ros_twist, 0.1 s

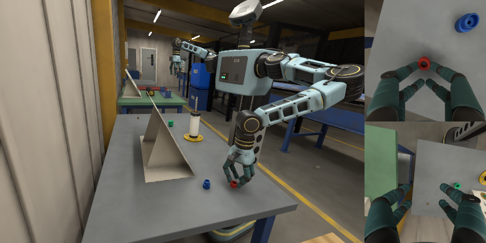R 219 -505 351, 0 0 -100, 5 100 0, 56, tips 18 -36 131, 19 36 131, -19 36 131, -19 -36 131. L 383 381 28, 0 0 -100, 30 -95 0, 18, tips 19 15 131, 19 -19 132, -19 -9 129, -19 9 129. Base. Camera 817 717 401, -47 -83 -31, -88 47 6

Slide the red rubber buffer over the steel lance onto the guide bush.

right_twist: {linear: {x: 0.000, y: 0.000, z: 0.000}, angular: {x: 0.00, y: 0.00, z: 0.00}}
right_gripper: {position: 0.056}
right_thumb: {thumb_x: 0.000, thumb_y: 0.000, thumb_z: 0.000}
right_index: {index_x: 0.000, index_y: 0.000, index_z: 0.000}
right_middle: {middle_x: 0.000, middle_y: 0.000, middle_z: 0.000}
right_ring: {ring_x: 0.000, ring_y: 0.000, ring_z: 0.000}
left_twist: {linear: {x: -0.016, y: -0.104, z: 0.180}, angular: {x: -0.01, y: -0.01, z: -0.52}}
left_gripper: {position: 0.003}
left_thumb: {thumb_x: 0.000, thumb_y: 0.000, thumb_z: 0.000}
left_index: {index_x: 0.000, index_y: 0.000, index_z: 0.000}
left_middle: {middle_x: 0.000, middle_y: 0.000, middle_z: 0.000}
left_ring: {ring_x: 0.000, ring_y: 0.000, ring_z: 0.000}
cmd_vel: {linear: {x: 0.000, y: 0.000}, angular: {z: 0.00}}
